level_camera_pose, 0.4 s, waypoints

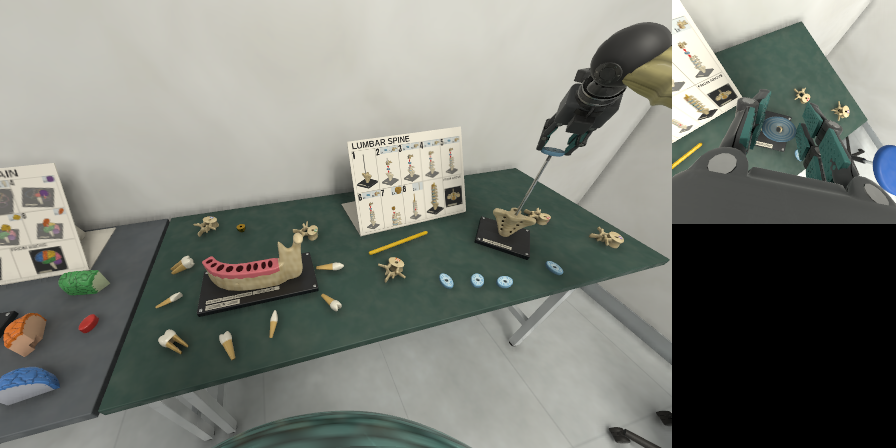R 543 243 603, 31 80 51, 86 0 -52, 45. Base. Head -6 40. Camera 573, 0 65 76, 100 0 0
R636561401531580551586500448045 B500500500 E500500

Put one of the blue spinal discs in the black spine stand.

R636597400531580551586500448035
